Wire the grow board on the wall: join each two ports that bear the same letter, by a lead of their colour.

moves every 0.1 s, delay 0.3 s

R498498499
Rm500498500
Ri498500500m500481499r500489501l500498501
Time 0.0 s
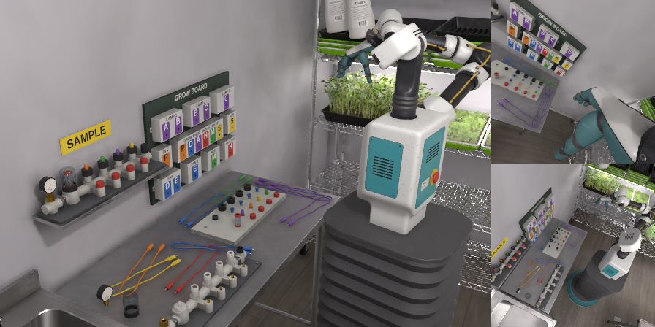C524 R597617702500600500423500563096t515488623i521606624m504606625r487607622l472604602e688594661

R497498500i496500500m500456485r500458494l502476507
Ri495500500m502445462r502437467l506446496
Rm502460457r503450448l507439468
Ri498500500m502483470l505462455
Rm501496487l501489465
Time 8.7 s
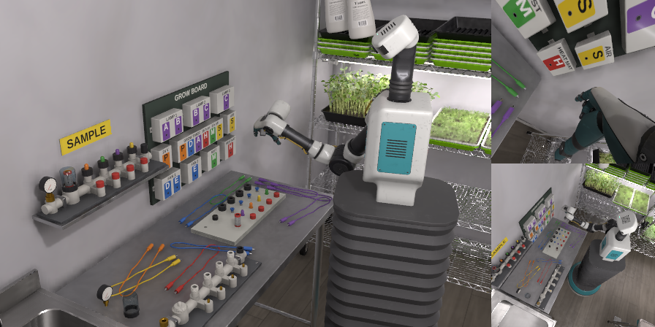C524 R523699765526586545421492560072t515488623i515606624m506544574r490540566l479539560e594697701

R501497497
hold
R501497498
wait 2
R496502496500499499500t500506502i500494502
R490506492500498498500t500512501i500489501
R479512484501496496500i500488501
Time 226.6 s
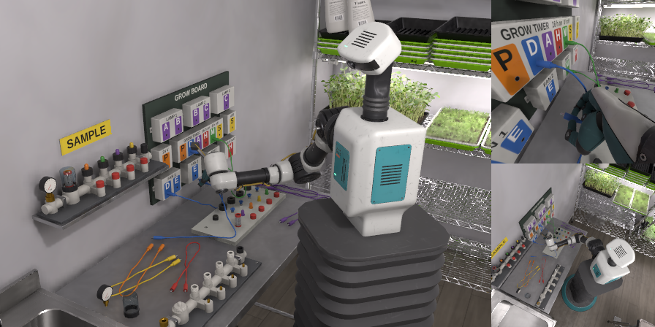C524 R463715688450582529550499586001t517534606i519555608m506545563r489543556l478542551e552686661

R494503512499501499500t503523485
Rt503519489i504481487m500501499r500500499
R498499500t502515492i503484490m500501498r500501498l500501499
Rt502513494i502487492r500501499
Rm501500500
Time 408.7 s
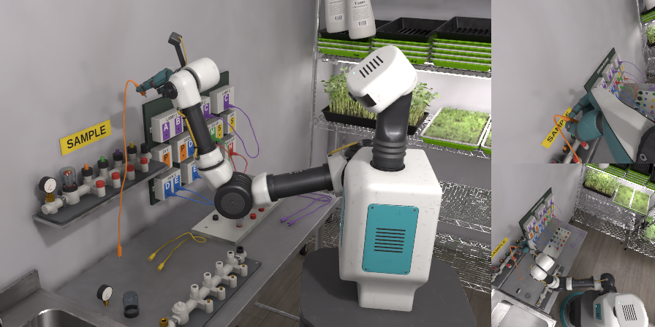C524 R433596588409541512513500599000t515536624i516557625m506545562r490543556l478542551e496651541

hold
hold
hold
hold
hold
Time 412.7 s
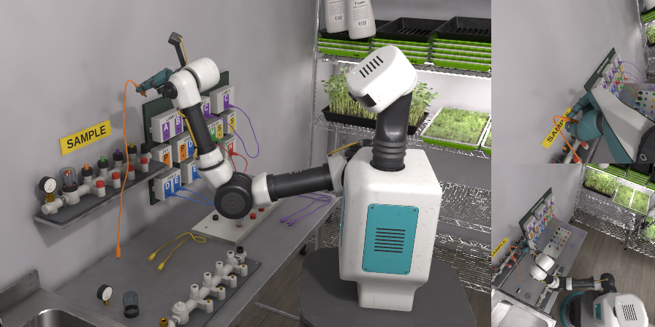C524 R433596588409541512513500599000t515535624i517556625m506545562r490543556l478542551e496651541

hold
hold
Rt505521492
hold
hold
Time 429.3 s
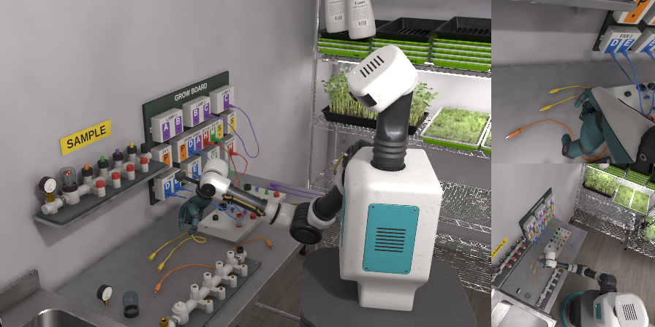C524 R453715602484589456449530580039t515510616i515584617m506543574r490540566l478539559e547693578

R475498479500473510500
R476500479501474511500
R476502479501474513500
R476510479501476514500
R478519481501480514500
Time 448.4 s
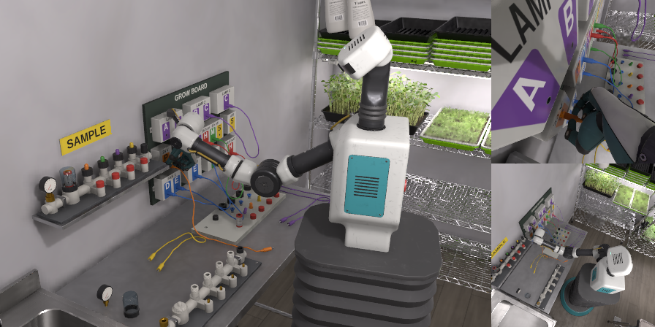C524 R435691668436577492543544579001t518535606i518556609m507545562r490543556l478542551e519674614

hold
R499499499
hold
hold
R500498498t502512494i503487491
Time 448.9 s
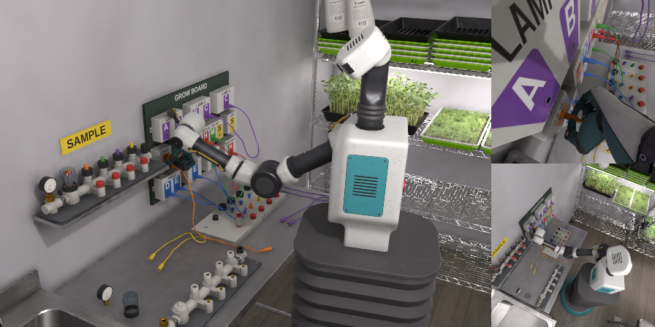C524 R435691668436577491541544580001t519535606i518556609m507545562r490543556l478542551e519675615

Rt499500500i500499500
Rt500498500i500502500
R500497497t500496501i499504500
R503496496t500493501i499508499m500499503r500499502l500499501
R506492494i499508499m500498507r500498506l501498505
R511488492t499499499i499504499m500498507r500499504l501499504
R515483490t499502499m500499507r500497504l501498504
R517482489i500499500m500500505r500498504l501499504
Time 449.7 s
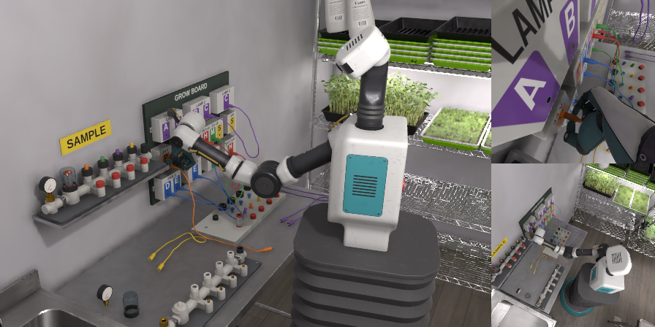C524 R435691668436576491541544580008t519530607i518561609m507545563r490543556l478541551e520676614

R516482490i500499500r500499505l500499504
R512486492i500499500
R508490495m500500501
R505494497
R502497498l501500501
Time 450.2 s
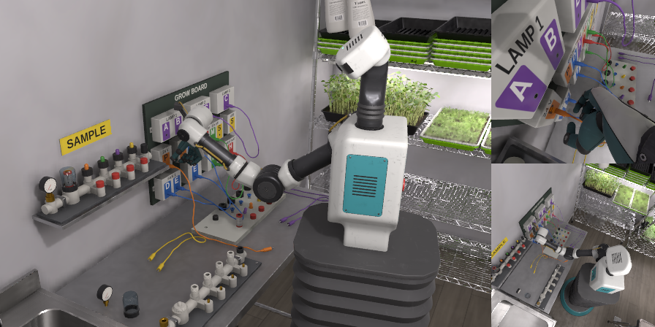C524 R442683663436576491541544580010t517529606i517565608m507543573r490540564l479539558e521678613

hold
hold
R503496498502498499500t500497500i500503500
R506494496504495498500
R511492494509491497500t500497500
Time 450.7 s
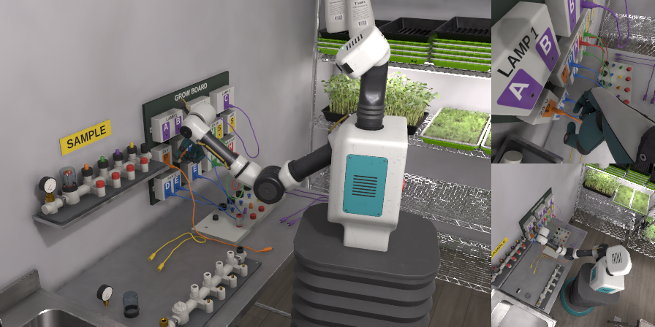C524 R444681662436577491541544580009t517530606i518564608m507543574r490540566l479539560e522679613

R516490492513488495500
R523487491516484492500
R529486492518481491500
R532490495517478491500
R531494499513475492500
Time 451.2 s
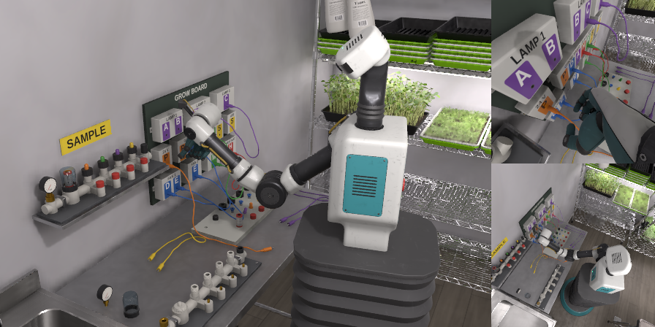C524 R449678660442581493531530590014t517526606i517567608m507543574r490540566l479539560e523682610

R527497501510472493500
R522498501507471495500
R518498498505470496500
R515498494504470496500
R513499489504471496500
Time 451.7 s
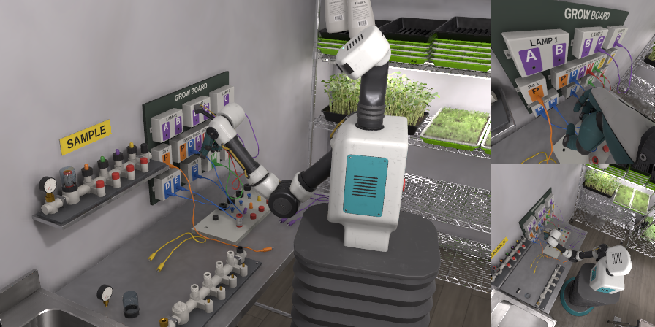C524 R465676660457590492490504599014t517526606i517567608m507543574r490540566l479539560e533691611

R512499487504471495500
R512501485504471494500
R512503485504470494500
R511505485504471494500
R511507485503471494500
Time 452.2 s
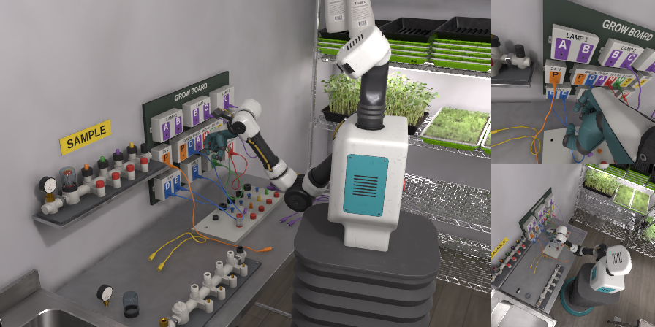C524 R473676656472594480441499580014t517526606i517567608m507543574r490540566l479539560e547694627

R510509485503471494500
R510510486502471494500
R510510487501470495500
R511511488500470495500
R511512490499470497500
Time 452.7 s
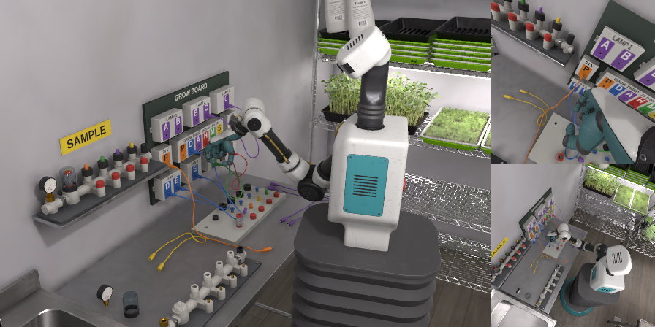C524 R479681648495597478408504539014t517526606i518567608m507543574r490540566l479539560e558691640

R510512491497471498500
R511509492495471500500
R512507493493472502500
R511504494493475504500
R510501495493479504500
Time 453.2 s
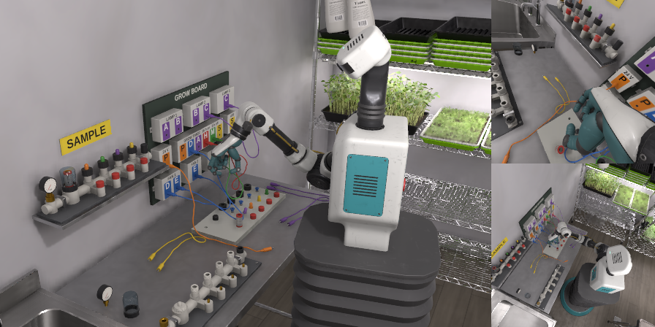C524 R486687643513597479402510486014t517526606i518567608m507543574r490540566l479539560e567685650

R507499496495486503500
R504498497496492503500
R502498498498496502500
hold
hold
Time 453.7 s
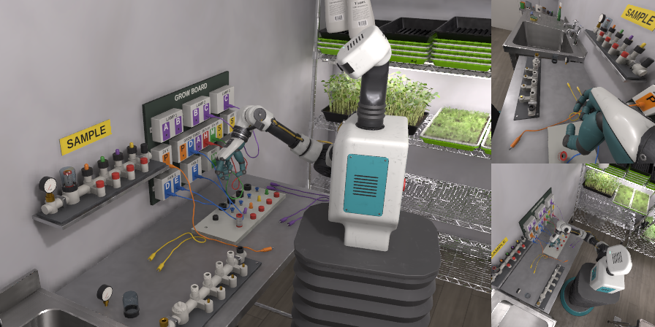C524 R491689641516595474413501450014t517526606i518567608m507543574r490540566l479539560e573678657

hold
B499499502
B495498508
B489496517
R502498498 B483493526
R504498498500500500500 B477490535
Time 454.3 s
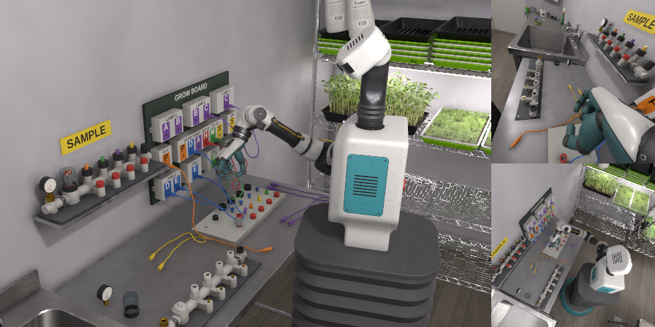C524 R491689641516595474414500448014t517526606i518567608m507543574r490540566l479539560e575677658

R503498499 B472487544
B467485552
B463482559
B459481564
B456479570
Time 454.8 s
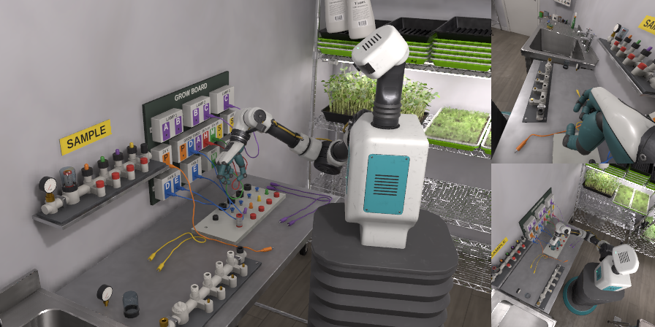C524 R492689632519595475421500438014t517526606i518567608m507543574r490540566l479539560e574677660

B454477575
B451475579
B449475582
B449475582
B448474584
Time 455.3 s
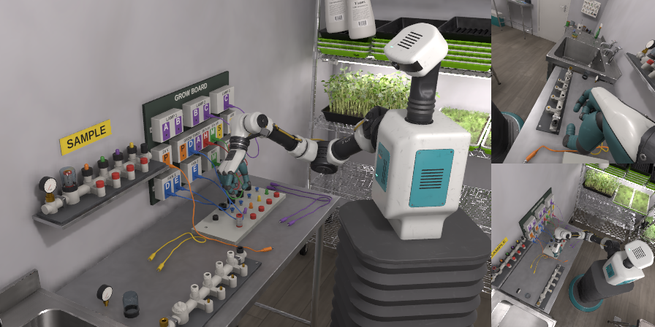C524 R498689615525595481439500420014t517526606i518567608m507543574r490540566l479539560e570677662

B448474584
B448474583
B451476578
B452476577
B456478571
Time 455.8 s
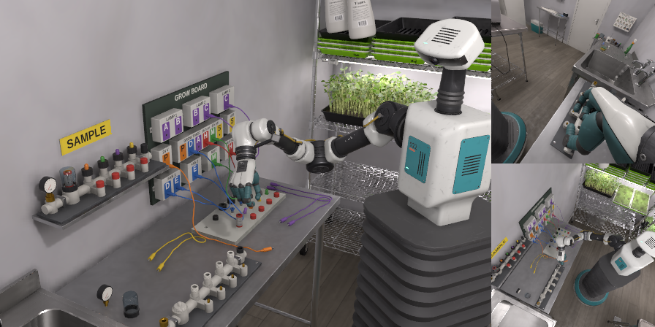C524 R511689597529595489466500406014t517526606i518567608m507543574r490540566l479539560e565677663

B459480566
B463482560
B467485553
B471487546
B476489538
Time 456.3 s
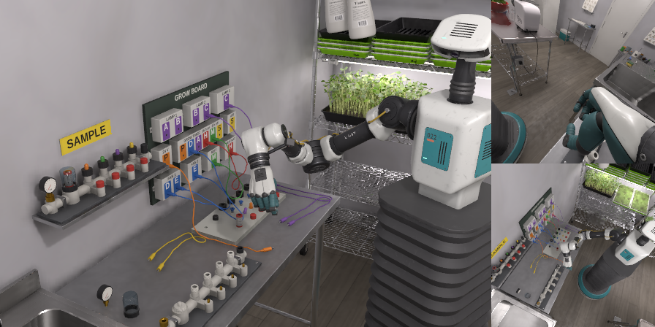C524 R526689586531595497492500400014t517526606i518567608m507543574r490540566l479539560e560677663

B481492529
B487495520
B493497510
hold
hold
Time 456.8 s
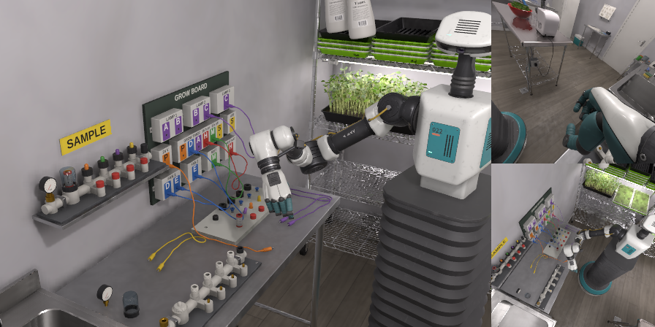C524 R535689581531595502506500400014t517526606i518567608m507543574r490540566l479539560e558677663

hold
hold
hold
hold
R499502503501499500500
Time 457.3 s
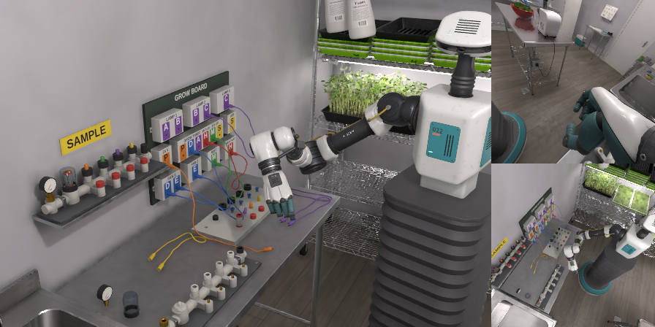C524 R535689580531595502507500400014t517526606i518567608m507543574r490540566l479539560e557677663

R495508506502497499500
R490518512503493497500
R486527518504490494500
R485538526504486491500
R488547530503483489500
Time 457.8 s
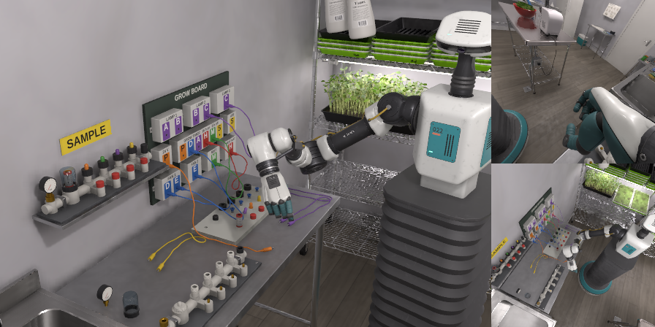C524 R533692583532595505510501401014t517526606i518567608m507543574r490540566l479539560e557677663

R495553526500484490500
R502556520499487492500
R506551512499493496500
R507542506500497499500
R506529503
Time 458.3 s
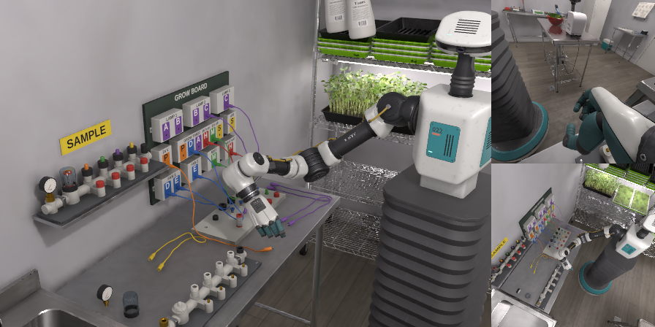C524 R528715596545588518535501406014t517526606i518567608m507543574r490540566l479539560e559681656

R505517501
R503507500
hold
R501498500
hold
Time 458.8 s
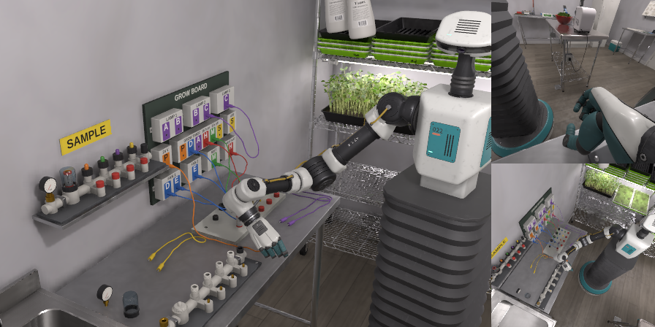C524 R530732599546587519540500408014t517526606i518567608m507543574r490540566l479539560e564687652

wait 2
R497498503499497503500
R492498507497494506500
R485498513495490510500
R480498517493487512500
R481497515494488511500
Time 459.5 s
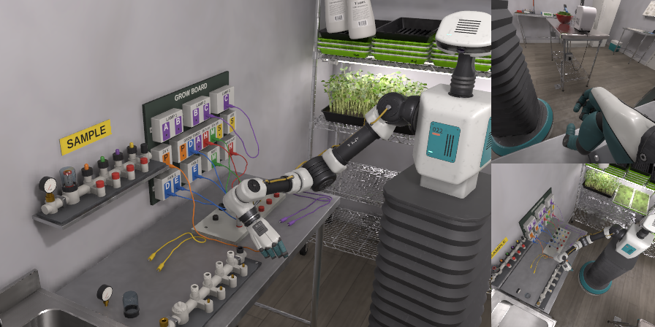C524 R530733600544588520541500409014t517526606i518567608m507543574r490540566l479539560e564687652

R487497510496492508500
R495498505498496504500
R500498502
hold
hold
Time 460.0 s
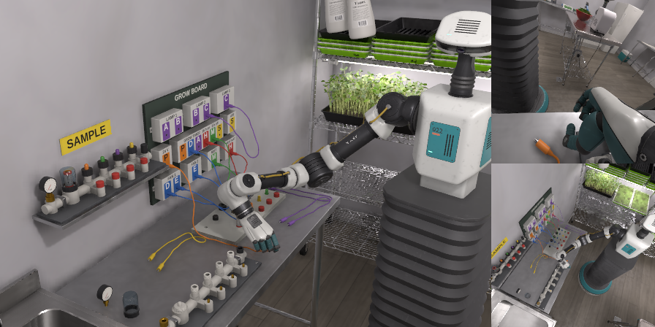C524 R520733606525595517557500418014t517526606i518567608m507543574r490540566l479539560e561684653

R501500504
R501502509
R500505517
R499508524500501501500
R499511527
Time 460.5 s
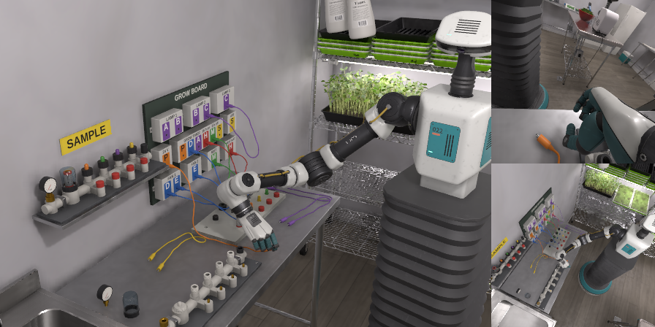C524 R520733608524596517558500418014t517526606i518567608m507543574r490540566l479539560e561684654

R500514526
R501519518
R501523511
R501520504
R501512500
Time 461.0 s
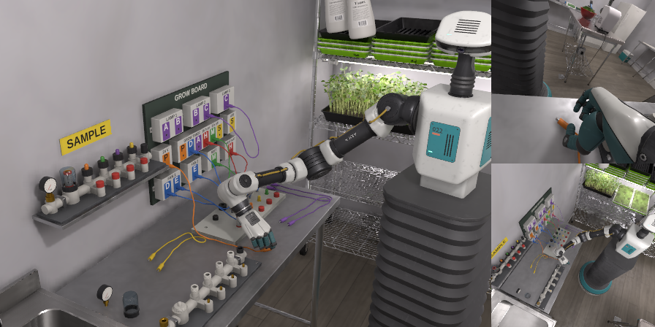C524 R519739620524596516557500418014t517526606i518567608m507543574r490540566l479539560e562682662

R501505499
hold
hold
Rt499505500i500495500
hold
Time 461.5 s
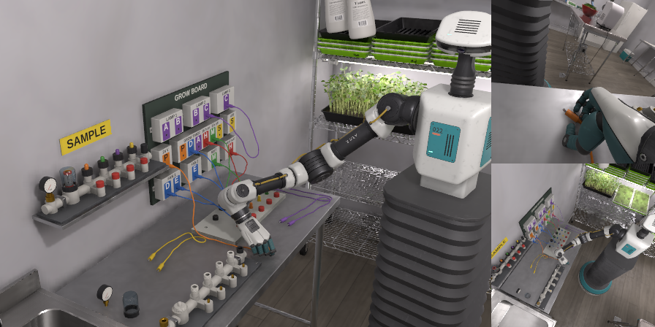C524 R519747622524596516557500418014t518526606i518567607m507543574r490540566l479539560e562684659

Ri500495500
Rt500502501i501496501
Ri501496501
Rt500502501i501495501
Rt500503500i500495500
